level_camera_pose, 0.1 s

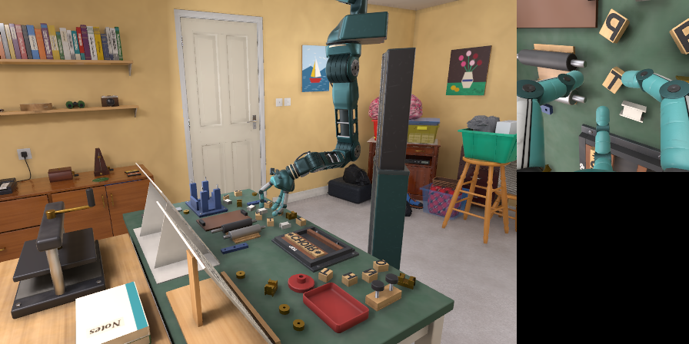R 35 455 1151, -43 90 -1, 90 43 0, 52, tips 0 -34 153, 30 17 152, -30 17 152. Base. Camera 526, -1 26 97, 100 3 0
R509614538457590499590543500052t500500500i500500500m500500500 B500500500

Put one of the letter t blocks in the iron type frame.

R509614538456590500590544500052
